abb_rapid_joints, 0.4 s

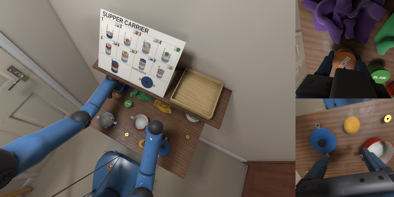R joints -16 6 106 0 -112 16, 449 -107 118, 0 0 -100, 0 100 0, 94. L joints 7 33 50 0 -83 -7, 614 275 30, 0 -1 -100, 0 -100 1, 58. Torso joints 751. Base. Camera 293 -133 1037, 36 17 -92, 47 -88 2
T_ROB_R: MoveAbsJ [-16.4,6.1,105.6,0.0,-111.7,16.5], vmax, fine, tool0;
T_ROB_R: g_MoveTo 94.0;
T_ROB_L: MoveAbsJ [6.5,32.8,50.1,0.3,-82.9,-6.5], vmax, fine, tool0;
T_ROB_L: g_MoveTo 58.0;
Set_torso [750.8];
Set_base [0.0,0.0,0.0];

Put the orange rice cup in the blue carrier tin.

T_ROB_R: MoveAbsJ [-16.4,6.1,105.7,0.0,-111.7,16.5], vmax, fine, tool0;
T_ROB_L: MoveAbsJ [6.6,26.3,62.5,0.3,-88.8,-9.9], vmax, fine, tool0;
T_ROB_L: g_MoveTo 54.4;
Set_base [0.2,0.0,0.0];
